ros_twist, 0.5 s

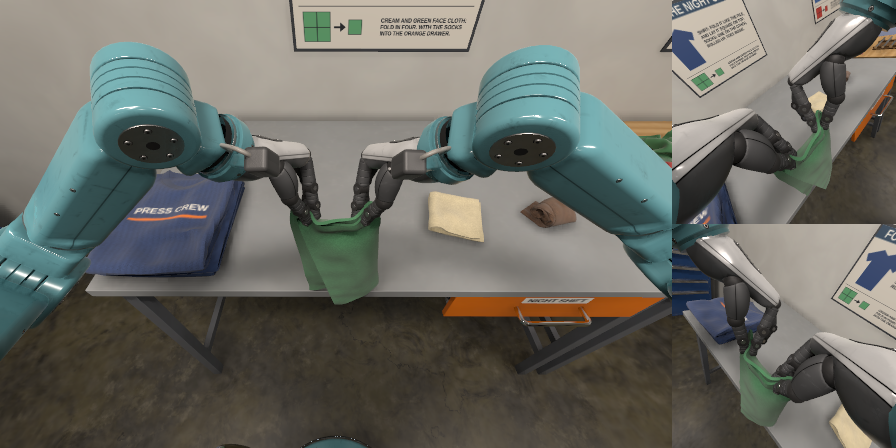R 407 -38 1106, -13 28 -95, 94 34 -3, 0, tips 12 42 124, 22 52 126, 5 60 122. L 408 39 1108, -14 -27 -95, -94 35 4, 0, tips 13 -42 125, 22 -53 126, 4 -61 122. Base. Head 0 49. Camera 133 0 1399, 66 0 -75, 0 -100 0

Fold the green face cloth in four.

right_twist: {linear: {x: 0.000, y: 0.000, z: 0.000}, angular: {x: 0.00, y: 0.00, z: 0.00}}
right_gripper: {position: 0.000}
right_thumb: {thumb_x: 0.000, thumb_y: 0.000, thumb_z: 0.000}
right_index: {index_x: 0.000, index_y: 0.000, index_z: 0.000}
right_middle: {middle_x: 0.000, middle_y: 0.000, middle_z: 0.000}
left_twist: {linear: {x: 0.000, y: 0.000, z: 0.000}, angular: {x: 0.00, y: 0.00, z: 0.00}}
left_gripper: {position: 0.000}
left_thumb: {thumb_x: 0.000, thumb_y: 0.000, thumb_z: 0.000}
left_index: {index_x: 0.000, index_y: 0.000, index_z: 0.000}
left_middle: {middle_x: 0.000, middle_y: 0.000, middle_z: 0.000}
cmd_vel: {linear: {x: 0.000, y: 0.000}, angular: {z: 0.000}}
head: {pan: 0.00, tilt: 0.00}
